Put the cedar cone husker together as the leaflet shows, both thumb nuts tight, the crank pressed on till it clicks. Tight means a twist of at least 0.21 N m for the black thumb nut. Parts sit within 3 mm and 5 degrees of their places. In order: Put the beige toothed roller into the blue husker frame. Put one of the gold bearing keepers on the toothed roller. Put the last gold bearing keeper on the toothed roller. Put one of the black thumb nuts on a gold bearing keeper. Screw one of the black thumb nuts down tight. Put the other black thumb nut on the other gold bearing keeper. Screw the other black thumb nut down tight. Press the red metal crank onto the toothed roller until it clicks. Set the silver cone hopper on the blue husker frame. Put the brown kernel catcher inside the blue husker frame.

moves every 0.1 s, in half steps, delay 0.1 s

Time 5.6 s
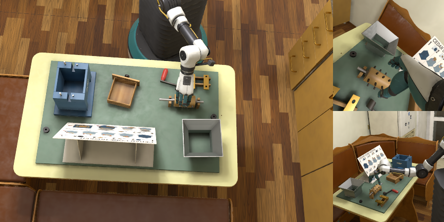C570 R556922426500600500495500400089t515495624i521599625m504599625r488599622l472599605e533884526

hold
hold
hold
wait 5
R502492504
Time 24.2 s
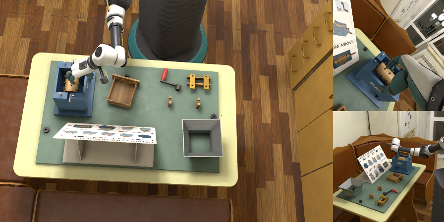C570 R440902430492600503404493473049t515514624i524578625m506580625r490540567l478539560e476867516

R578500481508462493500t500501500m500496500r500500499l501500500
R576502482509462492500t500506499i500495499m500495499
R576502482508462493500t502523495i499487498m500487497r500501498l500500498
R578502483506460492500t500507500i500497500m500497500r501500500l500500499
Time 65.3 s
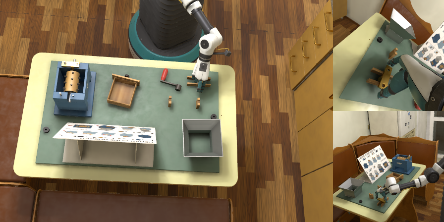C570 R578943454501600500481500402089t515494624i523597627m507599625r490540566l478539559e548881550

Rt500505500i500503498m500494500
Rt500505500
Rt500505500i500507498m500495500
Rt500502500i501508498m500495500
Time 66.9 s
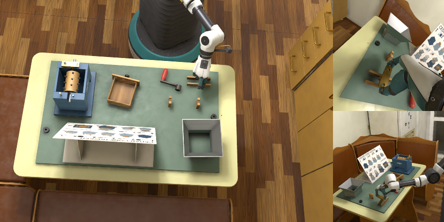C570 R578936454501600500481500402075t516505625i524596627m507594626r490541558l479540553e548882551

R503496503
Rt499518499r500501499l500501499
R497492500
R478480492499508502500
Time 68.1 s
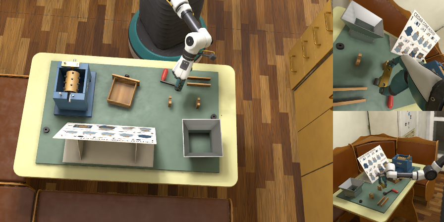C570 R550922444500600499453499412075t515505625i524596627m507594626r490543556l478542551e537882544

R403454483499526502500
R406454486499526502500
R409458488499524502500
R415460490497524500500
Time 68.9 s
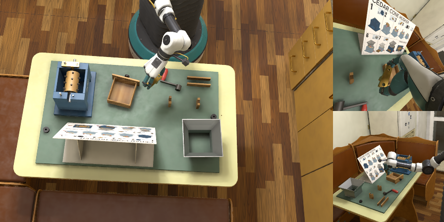C570 R518909438499600496430497429075t515505625i524596627m507594626r490543556l478542551e520880536

hold
B502499498
B508497494
R499496502 B516493488
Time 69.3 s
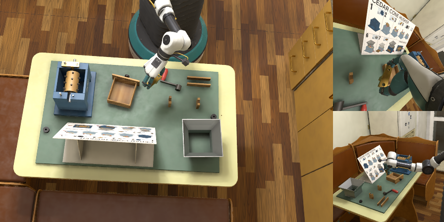C570 R517909438499600496429496429075t515505625i524596627m507594626r490543556l478542551e520880535

B524489481
B532486475
B538483470
B543481466
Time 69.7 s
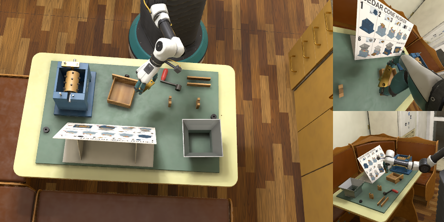C570 R507909429499600496426496433075t515505625i523596627m507594626r490543556l478542551e516879527

B545480465
R502494504500502500500 B546480464
B545479464
R502494504500500500500 B542481466
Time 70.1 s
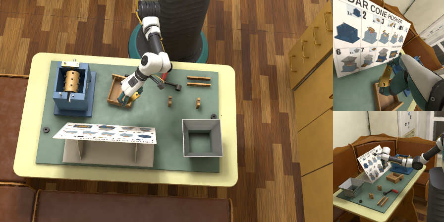C570 R490910414498600497419497442075t515505625i523596627m507594626r490543556l478542551e509879511

B538483470
B532486475
B525489481
B516493487
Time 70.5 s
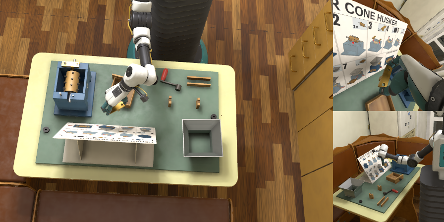C570 R473910402498600497414497449075t515505625i523596627m507594626r490543556l478542551e499880496

hold
hold
hold
hold
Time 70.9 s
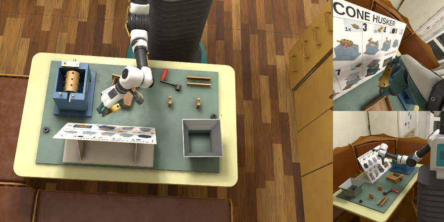C570 R471909402498600497414497450075t515505625i523596627m507594626r490543556l478542551e498880495

hold
hold
hold
hold
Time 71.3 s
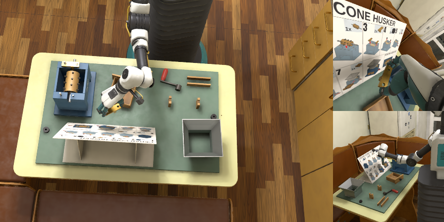C570 R471910401498600497414497450075t515505625i523596627m507594626r490543556l478542551e498879494

hold
hold
hold
R475484508500508500500
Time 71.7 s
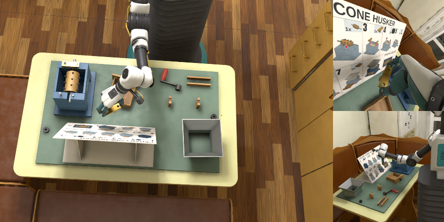C570 R471909401498600497414497450075t515505625i523596627m507594626r490543556l478542551e498880495

R447474514497516500500
R424464521497520500500
R419462524497522500500
R409456527497526500500
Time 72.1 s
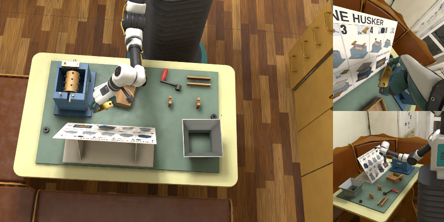C570 R460905404498600496409496459075t515505625i524596627m507594626r490543556l478542551e493879494

R405456528497528500500
R402458532497528500500
R403458534497528500500
R403464537496530499500
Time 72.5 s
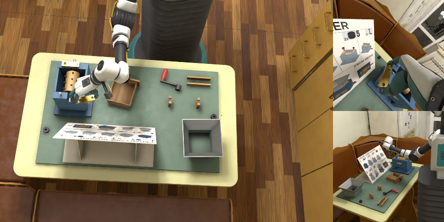C570 R441898409497600494403496477075t515505625i524596627m507594626r490543556l478542551e481875494

R404472538496530499500
R417492536497528497500
R439510531497526497500t501518499i499496500
R466526519
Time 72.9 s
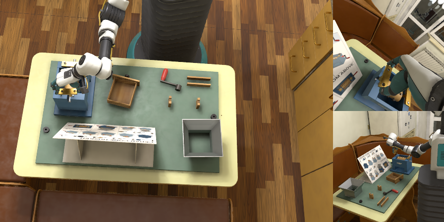C570 R422895416497600493400497497075t515505625i523596627m507594626r490543556l478542551e469870496

R491528508
R503518503500500500500
hold
hold
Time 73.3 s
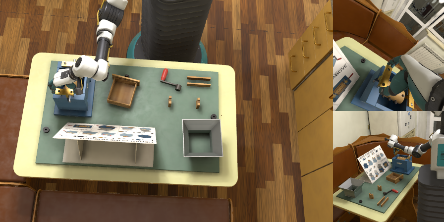C570 R420900417497600492400498502075t516505625i523595627m507594626r490543556l478542551e468870497

hold
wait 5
R503496503t499518499i500496501m500486498
R502498501504500498500
R503498500507500498500
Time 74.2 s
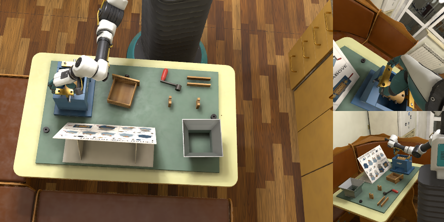C570 R420901417498600492400498502075t516505625i523595627m507594625r490543556l478542551e468870497

R503496500508500499500
R504498501506500499500
R503498503503500500500
R502500504
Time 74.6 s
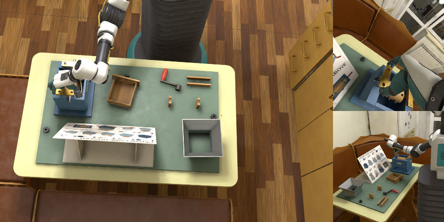C570 R420901417499600497400499502075t515504625i523595627m507594625r490543556l478542551e470869494

R502504504
R502506504
R502506501
R502504501
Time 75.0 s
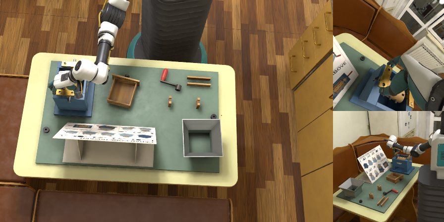C570 R420903417499600498400499502075t515504625i523595627m507594625r490543556l478542551e470869494

R503504503
R502504504
R502506504
R500504503
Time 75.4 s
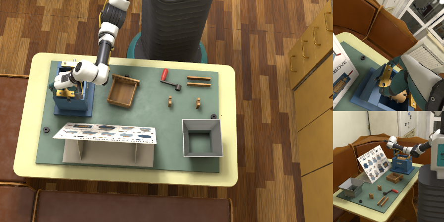C570 R420905417499600498400499502075t515504625i523595627m507594625r490543556l478542551e471869494

R500506503
R500504503
R502504504
R502504504
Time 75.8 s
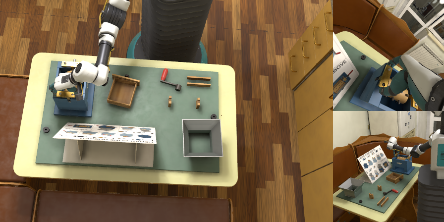C570 R420907417499600498400499502075t515504625i523595627m507594625r490543556l478542551e471870495

R502506504
R503506503
R503504503
R503502503
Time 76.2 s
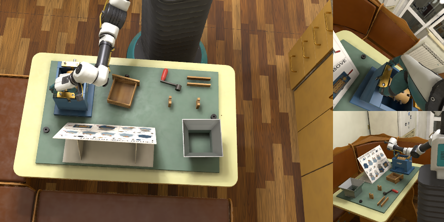C570 R420909417499600498400499502075t515504625i523595627m507594625r490543556l478542551e471870495

hold
R502494504
hold
hold
hold
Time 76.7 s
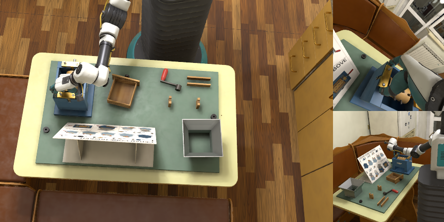C570 R420910417499600497400499502075t515504625i523595627m507594625r490543556l478542551e471870495

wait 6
R502496501t499515500i500497501m500488499
Rt500506500i500499500m500495500
Rt500499500i500501500m500501500
Rt500497500i500503499m500503500
Rt500496500i500503499m500504500
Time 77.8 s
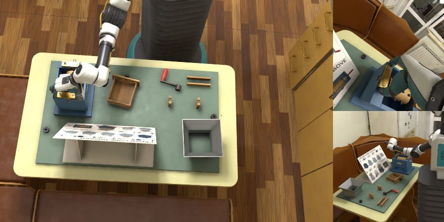C570 R420910417499600497400499502078t515503624i523597627m507596625r490543556l478542551e471870495

Rt500491500i500505499m500505500r500500503l500499503
Ri500509498m500503500r500499503
R502496504i501509497r500498507l501498506
Ri500502499r500499504l501499503
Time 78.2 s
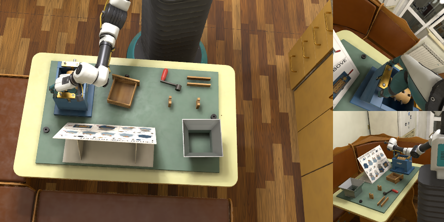C570 R420910416499600497400499502091t515494624i523601626m507600625r490542558l478541553e471870495

R502486504i500497500l500500503
R502474504i500496501r500500502l500500502
R500464503
R500462503r500500502
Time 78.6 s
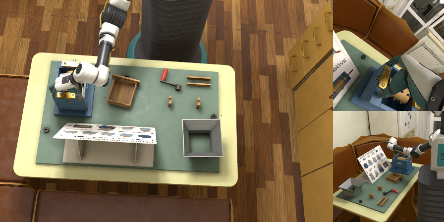C570 R420908417499600497400499502092t515493624i523601625m507600625r490541563l478540557e471870495

R502458501r500500502l501500501
R503454503
R503464503
R502482504l500499501
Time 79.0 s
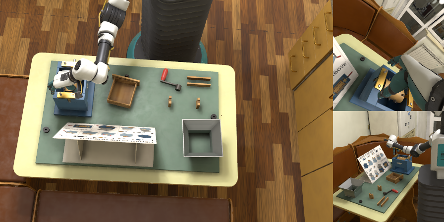C570 R420899417499600497400499502092t515493624i524600626m507600625r490541565l479540559e470868494

hold
hold
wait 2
Rt500499500i498501500m499488499
Rt500497499i495503499m498463488
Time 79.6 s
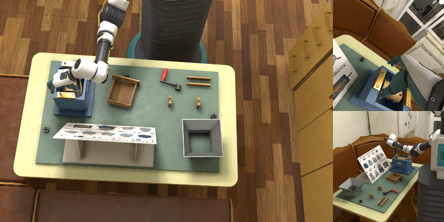C570 R420899417499600497400499502092t515493624i524600626m507600625r490541565l478539560e470868494

Rt500496499i493504499m499449465
Rt500496499i494504499m501461458
Rm501483469
hold
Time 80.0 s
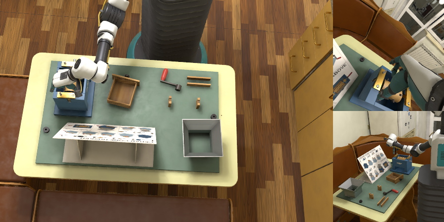C570 R420899417499600497400499502072t515489623i517605624m505548592r490541565l478539560e470868494

Rm500498493
Rm500500495
R512492502t501509501i500491501
R535482498502498501500t501511501i500488501
